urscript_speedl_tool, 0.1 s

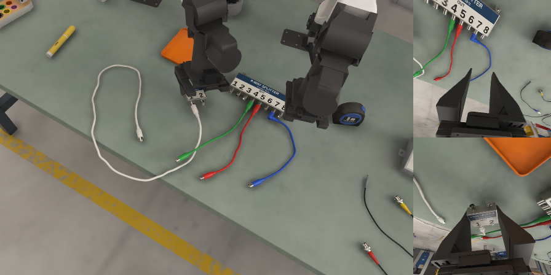R 15 728 544, -6 96 -28, 93 15 32, 54. L 255 646 448, -5 100 -6, 98 4 -19, 41. Camera 1621, 6 87 48, 100 -7 0

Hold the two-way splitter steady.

speedl(in_tool([0.035, -0.022, -0.016, 0.70, 0.00, -0.56]), a=5) # right
rq_move(104) # right
speedl(in_tool([-0.004, 0.004, 0.011, 0.23, 0.11, -0.68]), a=5) # left
rq_move(116) # left
